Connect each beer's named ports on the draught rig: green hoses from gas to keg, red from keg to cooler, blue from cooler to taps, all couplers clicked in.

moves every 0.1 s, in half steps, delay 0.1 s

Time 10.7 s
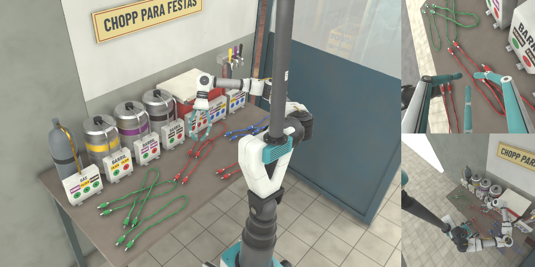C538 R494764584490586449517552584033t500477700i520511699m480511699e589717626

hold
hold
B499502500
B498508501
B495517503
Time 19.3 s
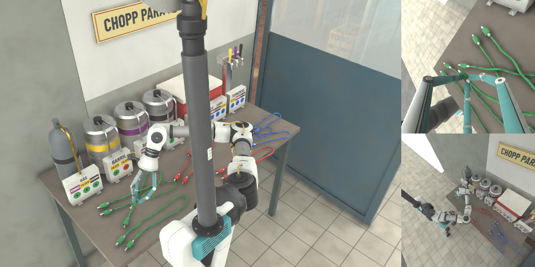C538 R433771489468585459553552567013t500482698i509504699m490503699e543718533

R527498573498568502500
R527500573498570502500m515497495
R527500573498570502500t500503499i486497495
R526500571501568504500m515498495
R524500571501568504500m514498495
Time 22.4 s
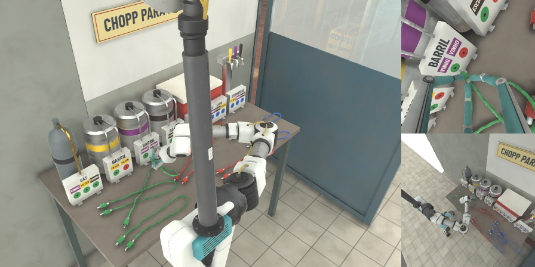C538 R442780558451572549552570450013t500483698i509506699m490505699e565715529

R481496509
R483496507
R485498507
R487500504
R489502504
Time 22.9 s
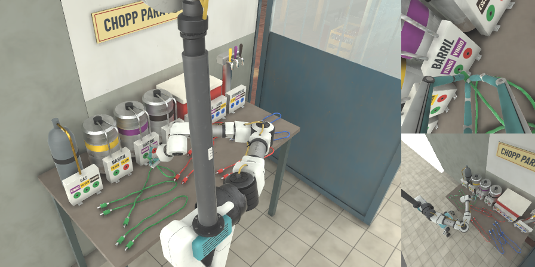C538 R438780560451572549552569450013t500482698i509506699m490505699e562715530

R490502504
R491502506
R491500506
R493498505502496500500
R495496505506492499500t500505498i489493495m512494495
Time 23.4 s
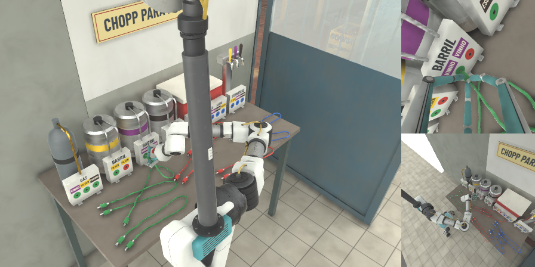C538 R436780561451572549552569450013t500482698i509506699m490505699e560716530

R497496507508490497500
R497496509510490496500
R497498509508492497500
Rt500502500
hold
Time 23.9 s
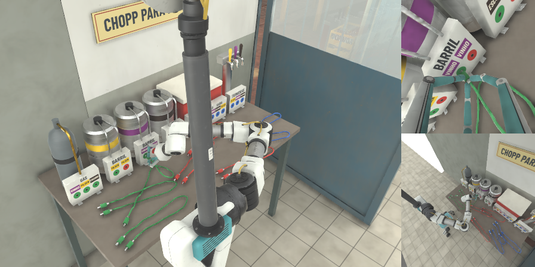C538 R436780562450571549556570456012t500485697i509506698m490504699e560716530

hold
R494496503i489493496m514495496
Rm514495495
R495498505505500505500t500505498i484490493m519492492
R493498507510500510500t500506498i482489493m520491492
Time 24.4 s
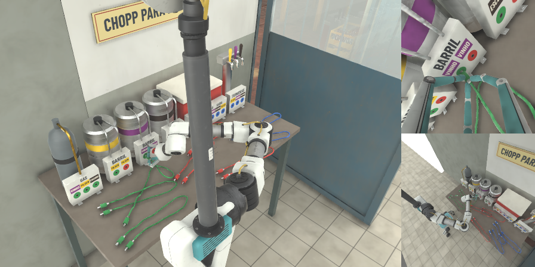C538 R436780562450571549557570457012t500486697i509507699m490505699e561716530

R492500512517500517500i483489493
R492500510520500519500
R490496512520500521500t500504499
R486492515517500517500t500503499
R481490520515500514500t500502499
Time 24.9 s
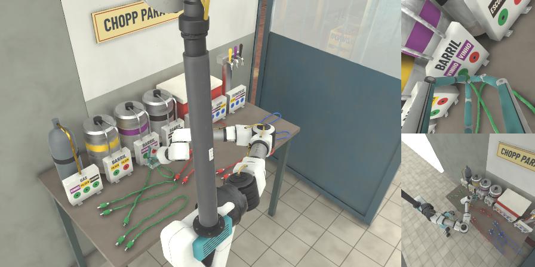C538 R435780563443560555549579464010t500489696i508508698m490507699e563718529

R477488522t500503499i484487493m518488493
R477490522t500504499i482486492m520487492
hold
hold
hold
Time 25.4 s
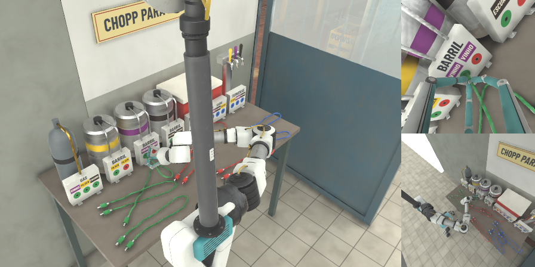C538 R434780564441556557546582467010t500492695i507511698m490509699e564719528

R495494507
R503498495
R508500488500500500500t500498501i490488495m513490495
R512498486497500496500t500491503i503497499m500499499
R508496488490500490500t500488503i511504501m491506501
R507494491485502484500t500489503i512506501m489508501
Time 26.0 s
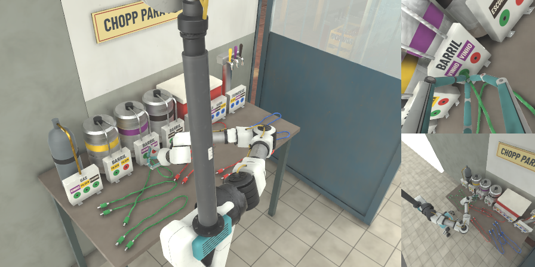C538 R435780563441557557547582467013t500485698i510506698m489505698e565719528

R501490496480502481500t500494501e481480509
R498484498480500481500i503502500m497502500
R503462491485498484500
R509440484
R511426470495490493500
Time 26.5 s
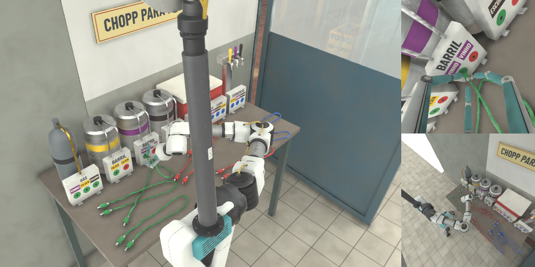C538 R436778562449570550556571458034t500477699i521512699m480512699e562716530

R508430454493480493500
R497442436490464492500
R482458420490450488500
R459472406490438488500
R435486395490428488500e460500513
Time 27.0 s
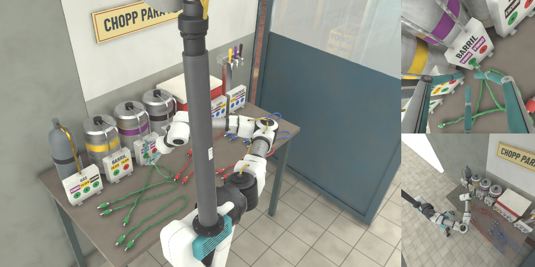C538 R436766550445576535568565467034t500477699i520512699m480512699e565711529

R416496389492422489500
R404500389494420489500
R402502391496422490500
R405504395496426490500
R412506403499434492500
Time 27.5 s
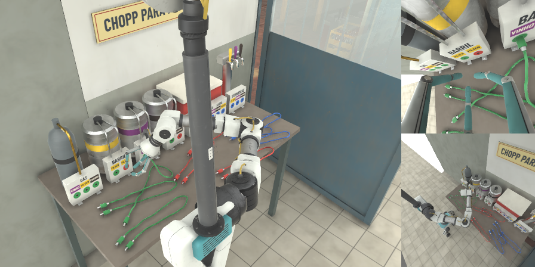C538 R418766526442582500582558504034t500477699i520512699m480512699e550713533

R422508412499440492500
R432522422501450494500
R443538431501458494500e416522496
R453556437501466496500e430526492
R460564446501472496500
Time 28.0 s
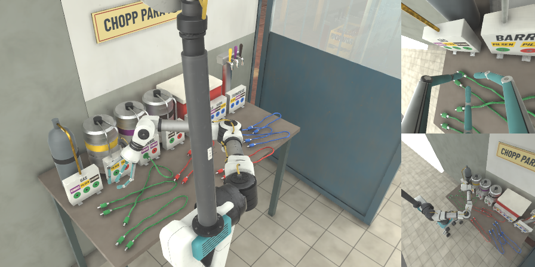C538 R404771509451585478577553535034t500477699i520512699m480512699e529717534

R470562454502480498500
R478552465502486498500
R486534478
hold
R497504494500498500500
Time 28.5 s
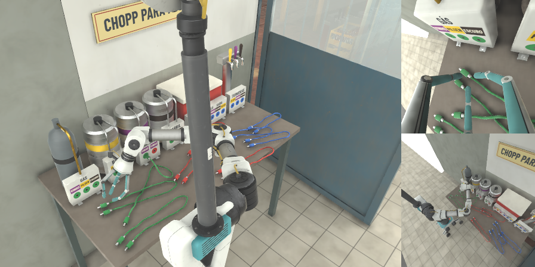C538 R399782501456586473573551545034t500477699i520512699m480512699e519722532

hold
hold
hold
R488510490
R477524482500498500500
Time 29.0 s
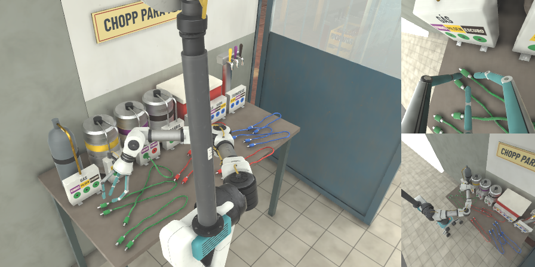C538 R398782501456586473573551545034t500477699i520512699m480512699e518722532

R474538480
R479544485
R490540490
R497532494
R499520496
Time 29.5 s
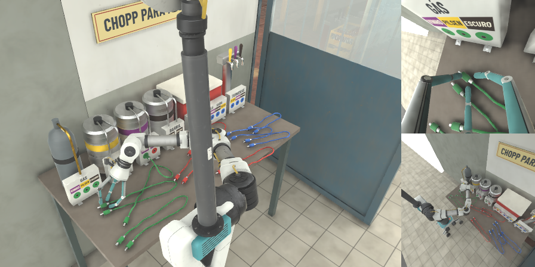C538 R394790499457586472573551546034t500477699i520512699m480512699e514726531

hold
Ri500502501
Rt500503500i499502501m501502501
Rt500505500i497500501m503501501
Rt500499500
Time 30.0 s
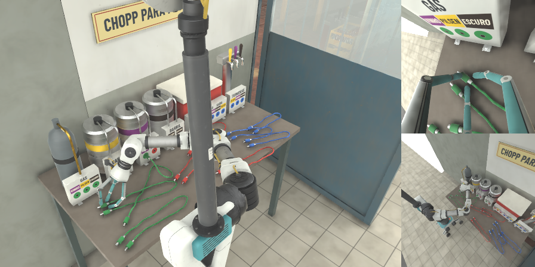C538 R394790499456586472572552546031t500477700i519509698m480509698e514727531

Rt500499500i497500501m504500501
Ri497500501m504500501
Ri496500501m504500501
Ri496500501m504500501
Ri496500500m505500500
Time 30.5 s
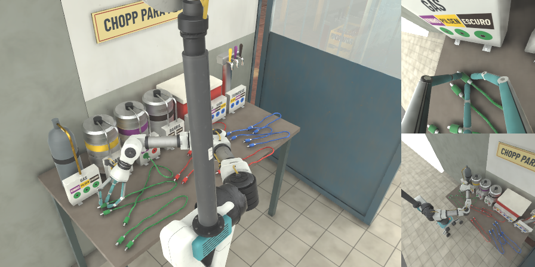C538 R394791499456586472572552545024t500476700i514506699m486506699e514727531

Ri495500500m501502500
Ri499502500
Rt500505499i495499499m506499499
Rt500508498i492497497m511496497
hold
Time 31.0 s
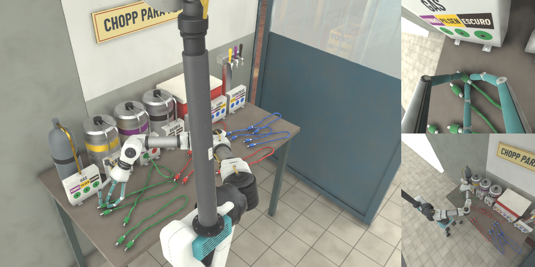C538 R394791499456585472572552545021t500476699i512505699m487505699e514727531

Ri492496497m509496497
hold
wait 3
R504480497502502498500i493495497m507495497
R506450501502506498500
R520414513502520500500
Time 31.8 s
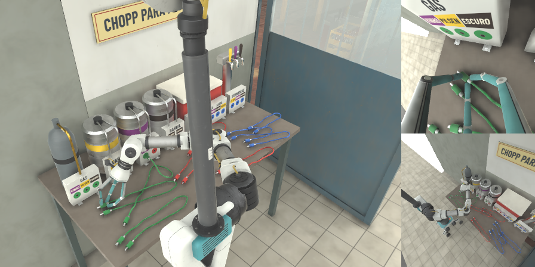C538 R395790499456586472573552545015t500480698i510504698m489504698e514727531

R538394530502534500500i493497498m508497498
R566402556500546502500i492496497m509497497
R589424580500552502500t500504499i490496497m510496497
R608456597498554502500t500505499i489495496m511496496e636464509
R616478606498552502500i489496496e642472500
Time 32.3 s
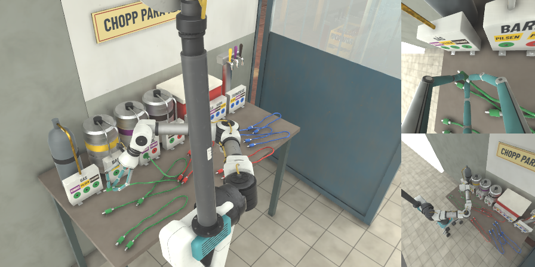C538 R405772509450585486582552525013t500482698i510503698m490503698e526717534

R618494609498550502500
R616498610500550502500i488497496m511497496
R616500610500550502500t500499500i492499498m507499498
R616500610500550502500
R616500610500550502500
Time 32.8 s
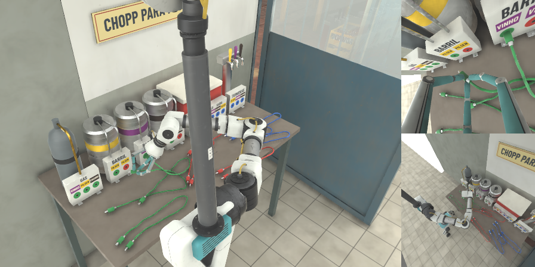C538 R429771533446584504584554494013t500482698i510503698m490503698e554713532

R616500610500550502500t500501500i492500498
R616500610503550504500i492500497m508500497
R614500610503548504500t500502500i491499497m509499497
R612500609503548504500
R607500605502546502500i491498497m510498497
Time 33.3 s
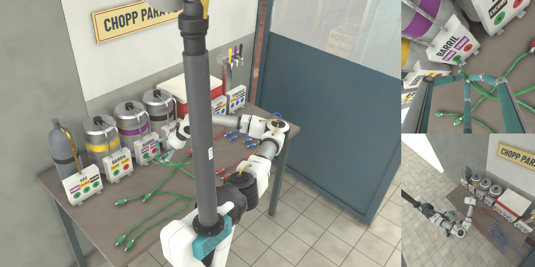C538 R453771558448582523575557466013t500483698i510504698m490503698e576710524

R594502595505542503500i490498497
R577506584505538503500
R555514574507530507500m511499496
R534522565510522508500i490498496
R514532560512516512500
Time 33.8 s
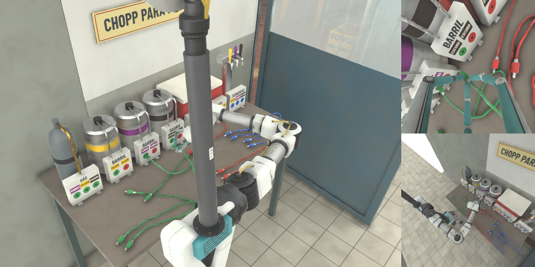C538 R470773577454580538562560449012t500483698i509504699m490504698e586708518

R501536555513512514500i489498496m511498496
R496536547512510512500m512498496
R494530536510506510500t500501499
R496518521507504507500i488497496m513498496
hold
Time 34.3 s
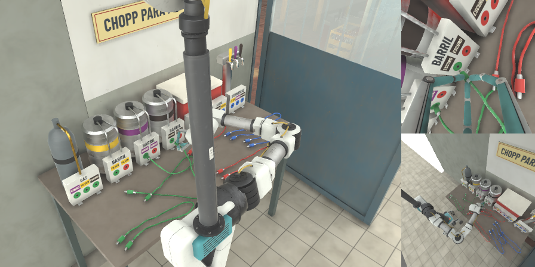C538 R470779589451573548553568449012t500483698i509504698m490504698e586709518

Rt500501500
Ri487497495m514498495
Rt500502500
hold
hold
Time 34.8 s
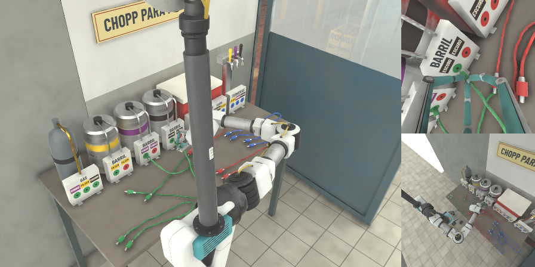C538 R470780590451572549551570450012t500484698i509504698m490504698e586710518

R494498503t500501500m514499495
R489498508
R488500510
R487502508
R489502506i487498496e489496508
R489502504e487496508
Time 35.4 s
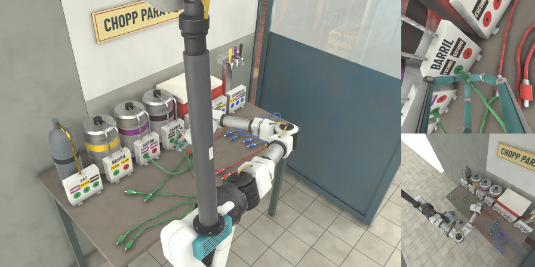C538 R469780592451572549552570450012t500484698i509504698m490504698e584710519

R491498506e491500506
R491498506i487497495e491504506
R491496508501496496500m515499495
R491494508503492493500m514499495
R493492507503492493500
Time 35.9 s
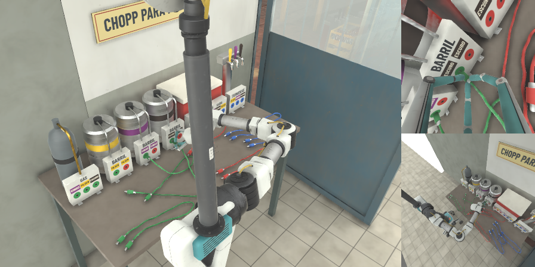C538 R467781593451572549552569450012t500484698i509505698m490505698e582710521

Rt500499500
Rt500503499i490492496m511492496
hold
hold
R492496503508500509500t500501499
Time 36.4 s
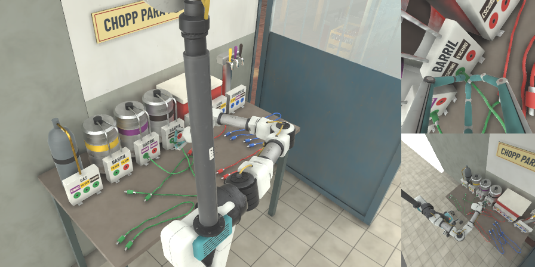C538 R467780594451573548556568452012t500486697i509506698m490506698e581710521

R491496506515500516500t500505498i484491494m516491494
R489498508522500523500t500505498i483490493m517490493
R489498508524500524500m518491493
R486494511522500523500m517491493
R482492513518498519500t500501500
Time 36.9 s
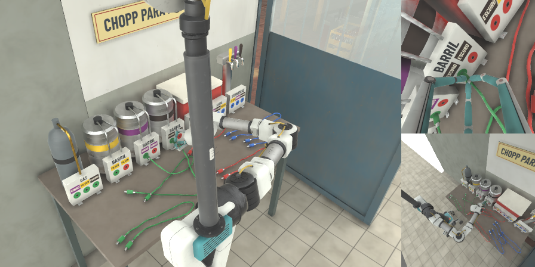C538 R466780595445564554549577459010t500489695i509507698m490507698e584710520

R476488516512498512500t500502500m517488493
R475488519i485488493
R475488519
R480488514
hold
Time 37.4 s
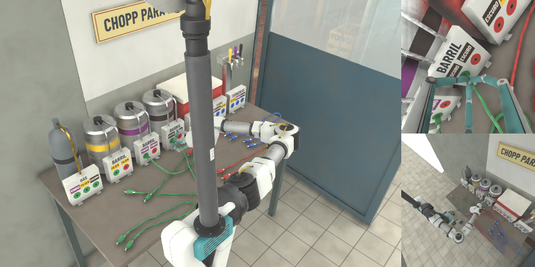C538 R465779596441557558544582464010t500492695i507509697m489509698e585711519

hold
R492494501
R503500491m518486493
R508502486500500502500t500496501i493490497m512490496
R511500484497500496500t500490503i504499501m500499500
R508496488490500490500t500488503i511506502m491506501
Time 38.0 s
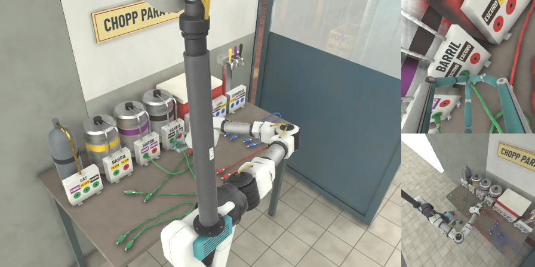C538 R465780595441556558544583465009t500490696i508505697m489505698e586711518

R505494491485500482500t500490503i512508502m490508501
R499492496480500479500m491506501
R498488498478500477500i503502500m497502500
R501470492483500483500
R506446485488498488500m501499500
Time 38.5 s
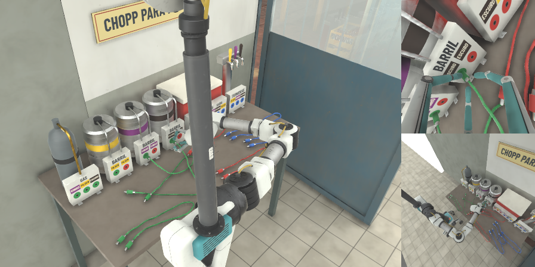C538 R467780594448568552552573456035t500477700i521512700m479512699e584710520

R509428468492494491500
R506422450493488493500
R490432417490478492500
R470450387488470488500
R444470366490464488500
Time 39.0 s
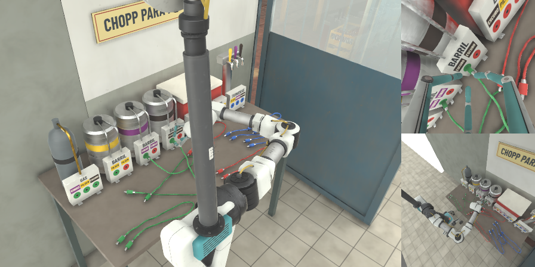C538 R468768587450575544559566454034t500477700i521512699m480512699e585708519

R425486359492462489500e469500520
R412496357492462491500e454502526
R408502357495464493500e442506530
R406504356495464493500e433510534
R406506358495466493500e423514536
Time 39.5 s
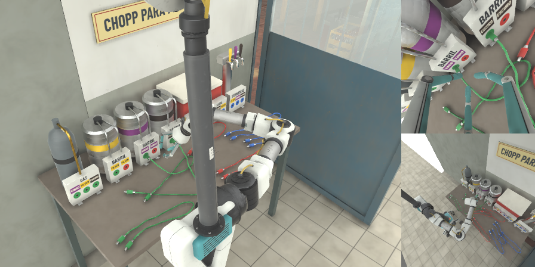C538 R453765559447581526574559468034t500477700i521512699m480512699e579708523

R408508364497466492500e417512537
R412510369497468492500e412512533
R425522383497472494500e419514526
R436536401497476494500e428518520
R452554419497482496500
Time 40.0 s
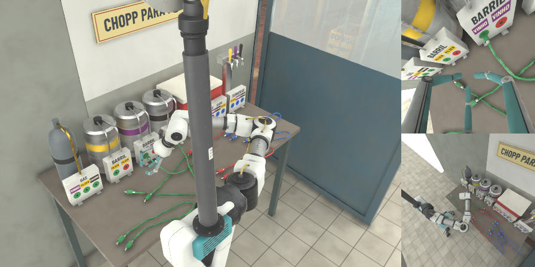C538 R435768531447584511583554484034t500477700i521512699m480512699e561710530

R460564434497486496500
R471562448500490498500
R479552461500492498500
R488534476
hold
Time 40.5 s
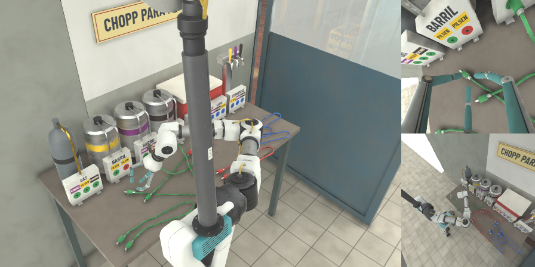C538 R426780518449586505585552492034t500477700i521512699m480512699e550715533

R499504494500498500500
hold
hold
hold
R484512499500498500500
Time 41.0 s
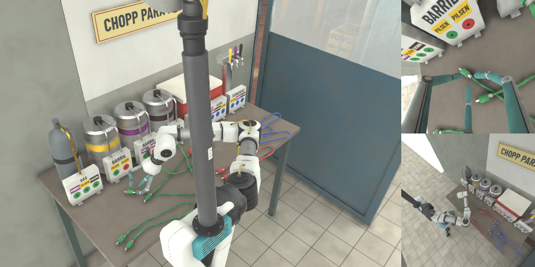C538 R426782516449586504586551493034t500477700i521512699m480512699e549716533

R469524499500496500500
R467538500
R475544498
R487540498
R495532497
